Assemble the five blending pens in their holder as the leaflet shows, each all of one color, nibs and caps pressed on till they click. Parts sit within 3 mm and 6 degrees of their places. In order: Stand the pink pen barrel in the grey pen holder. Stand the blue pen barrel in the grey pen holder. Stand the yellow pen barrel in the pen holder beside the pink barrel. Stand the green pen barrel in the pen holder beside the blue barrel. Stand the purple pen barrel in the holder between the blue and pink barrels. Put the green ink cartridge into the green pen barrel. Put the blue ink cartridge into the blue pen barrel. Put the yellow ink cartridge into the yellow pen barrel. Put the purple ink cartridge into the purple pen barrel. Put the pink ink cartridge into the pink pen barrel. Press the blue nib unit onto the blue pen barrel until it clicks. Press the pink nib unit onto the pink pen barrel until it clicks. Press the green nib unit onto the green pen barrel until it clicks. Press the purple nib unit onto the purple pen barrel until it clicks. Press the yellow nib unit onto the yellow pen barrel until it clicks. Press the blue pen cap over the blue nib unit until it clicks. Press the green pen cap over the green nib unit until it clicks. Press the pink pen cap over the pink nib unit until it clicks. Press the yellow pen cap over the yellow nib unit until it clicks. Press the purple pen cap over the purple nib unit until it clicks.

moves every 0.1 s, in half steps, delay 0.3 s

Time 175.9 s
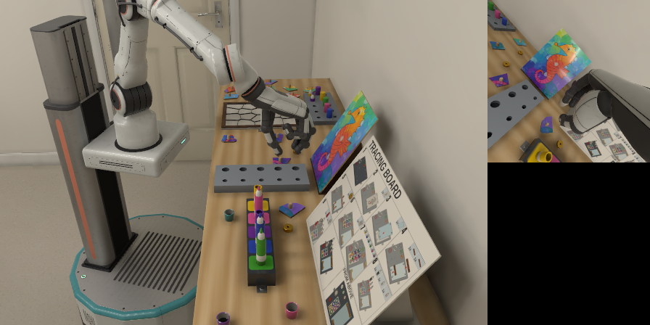C531 R525643510509599496596492528029t522542676i534592678m509592678r486557594l470555585e421558572

R526498594502474501500
R523498580503478502500
R517498556504484500500
R511498535503490499500
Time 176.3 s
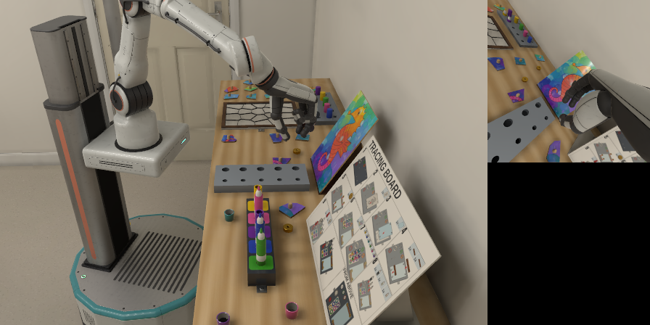C531 R531643532509600498588493547029t522542676i534592678m509592678r486557594l470555585e422557578

R502498515
hold
hold
hold
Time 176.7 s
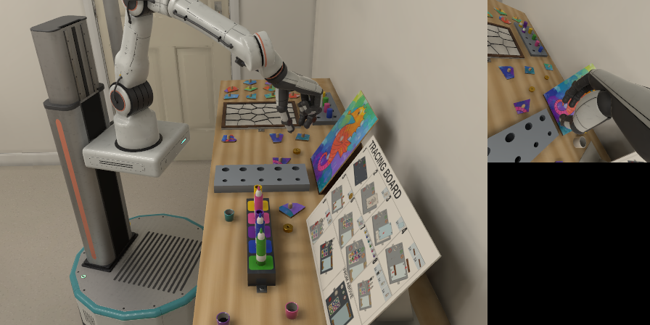C531 R535643543508600500583493555029t522542676i534592678m509592678r486557594l470555585e424557580

R500498500500498500500
hold
B499504500
B495515500
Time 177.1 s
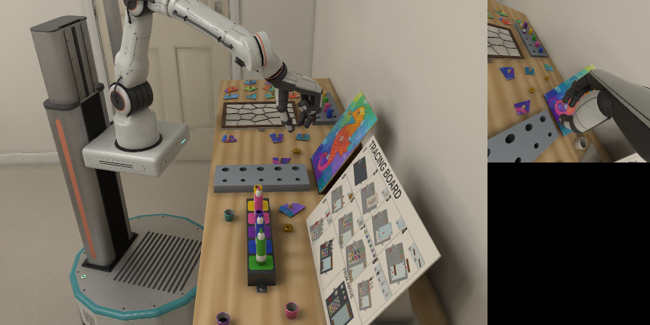C531 R535643543508600500583493555029t522542676i534592678m509592678r486557594l470555585e424557580

B491531500
B487543500
R499498506 B485550500
B486547500
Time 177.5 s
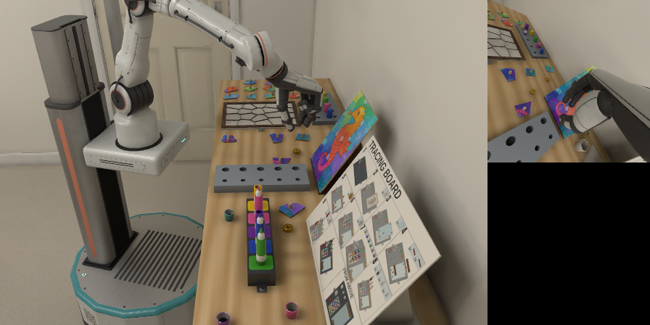C531 R535643547508600501582493556029t522542676i534592678m509592678r486557594l470555585e424557582

B488539500
B492526500
hold
hold
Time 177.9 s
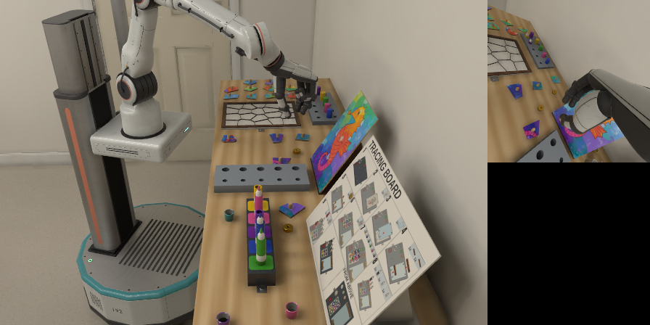C531 R535643569508600500582493556029t522542676i534592678m509592678r486557594l470555585e424557603

R499500497 B500500500
R504498517500496500500
R509498539500490500500
R516498562499482502500
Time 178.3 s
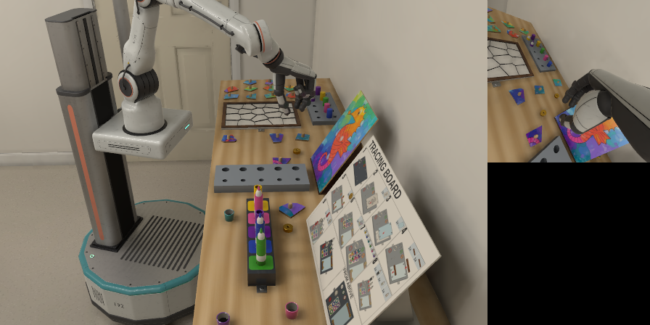C531 R534643573508600500582493556029t522542676i534592678m509592678r486557594l470555585e424557610

R523500580499478502500
R528498595502474501500
R527498600502472501500
R528500602502472501500
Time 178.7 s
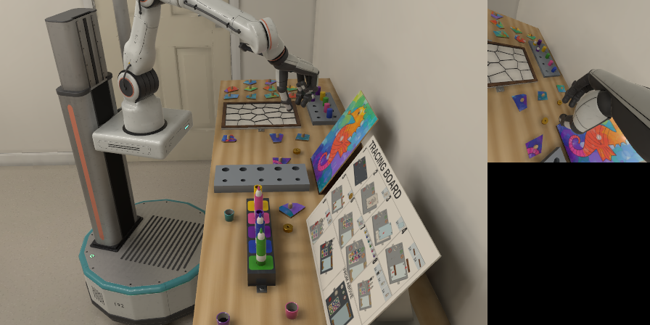C531 R537643583507600500577494564029t522542676i534592678m509592678r486557594l470555585e425557611

R528500602502472501500
R529498601502472501500
R527498600502474501500
R528500602503476502500
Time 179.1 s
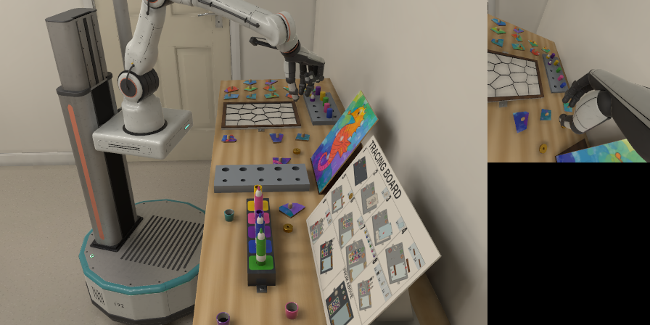C531 R544644605506600502562495578029t522542676i534592678m509592678r486557594l470555585e430558614

R528500602502476501500
R526500601502476501500
R526498601502476501500
R529500601502478501500
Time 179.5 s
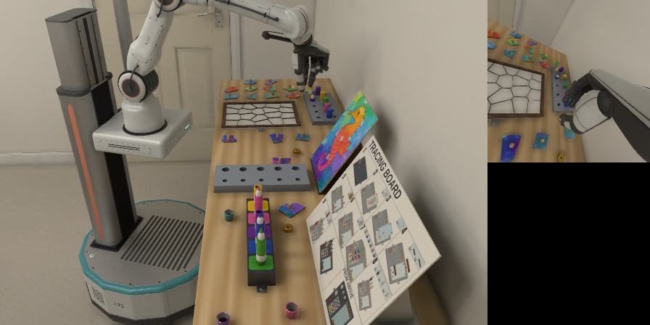C531 R550644627503600503546496589029t522542676i534592678m509592678r486557594l470555585e439561618

R528500602503480499500
R527504600503482499500
R527508600503484499500
R527522597502484501500
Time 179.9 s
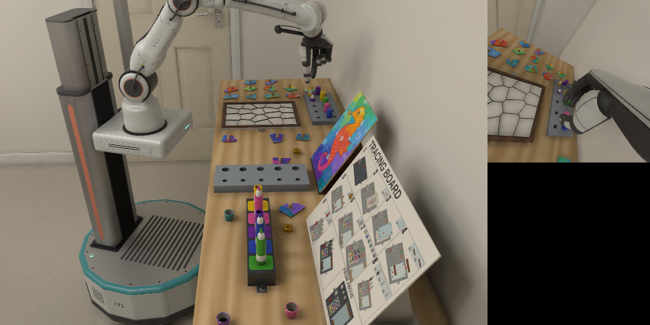C531 R557644649501600503529497596029t522542676i534592678m509592678r486557594l470555585e448567623

R527536590500486500500
R522558578501492498500
R517572563504496498500
R511578540
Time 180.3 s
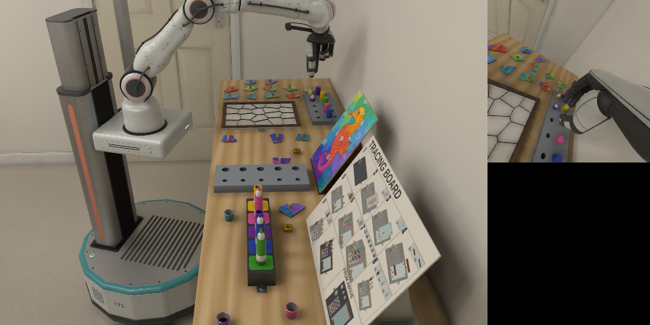C531 R563648671499600503516497599029t522542676i534592678m509592678r486557594l470555585e459575630

R507572519
R502552504
R498532499
R498512496
